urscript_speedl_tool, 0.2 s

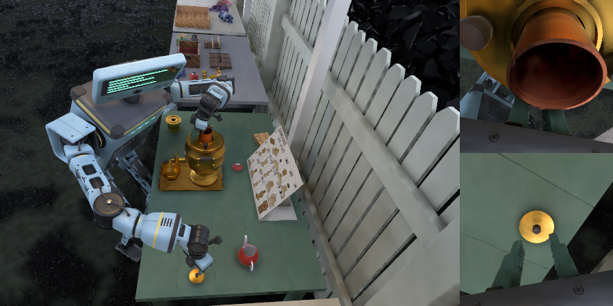R -25 1077 525, 0 100 0, 71 0 -70, 34. L -95 874 1073, -35 94 -4, 9 0 -100, 16. Base. Camera 1155, 6 67 74, 100 -9 0

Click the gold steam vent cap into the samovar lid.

speedl(in_tool([-0.002, -0.003, -0.001, 0.00, 0.00, 0.00]), a=5) # right
rq_move(176) # right
speedl(in_tool([-0.008, 0.003, -0.013, 0.00, 0.00, 0.00]), a=5) # left
rq_move(255) # left
set_base([0.000, 0.000, 0.00])
